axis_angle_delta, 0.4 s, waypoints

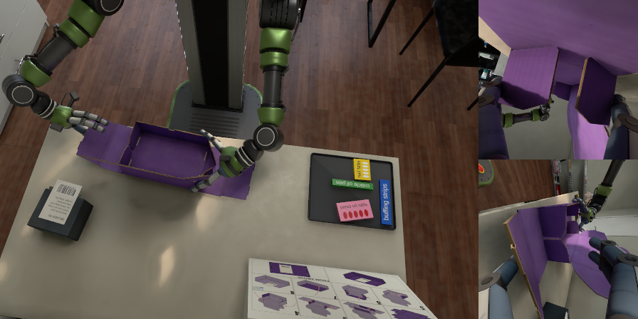R 439 -256 77, 15 93 -34, 6 34 94, 96, tips 0 -58 146, 12 55 147, -12 55 147. L 483 44 49, -11 -87 -48, 99 -5 -14, 126, tips 0 88 139, 12 -84 141, -12 -89 139. Base. Camera 879 193 1034, -39 -3 -92, -12 99 2

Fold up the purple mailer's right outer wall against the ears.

right position: 0.2 2.2 -0.5; rotation: -0.95 0.08 0.30 1.6; gripper: 10.7; thumb: 0.0 -0.7 -0.1; index: 0.0 0.3 0.0; middle: 0.0 0.3 0.0
left position: -0.1 -0.1 -0.3; rotation: -0.35 -0.92 0.16 0.5; thumb: -0.1 -1.3 0.7; index: 0.0 1.5 0.6; middle: 0.1 1.5 0.7
base: 0.0 0.0 0.0
